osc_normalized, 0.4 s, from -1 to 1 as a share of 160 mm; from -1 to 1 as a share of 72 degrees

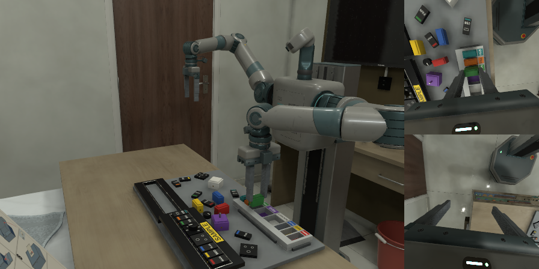R 383 -501 255, 0 0 -100, 0 100 0, 128. L 493 329 78, 0 0 -100, -100 -5 0, 44. Base. Camera 1017 1087 545, -39 -88 -28, -92 40 1

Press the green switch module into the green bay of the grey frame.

[0.000, 0.000, 0.000, 0.000, 0.000, 0.000, -1.00, -0.004, -0.004, -0.017, -0.003, 0.002, 0.003, 0.52, 0.000, 0.000, 0.000]
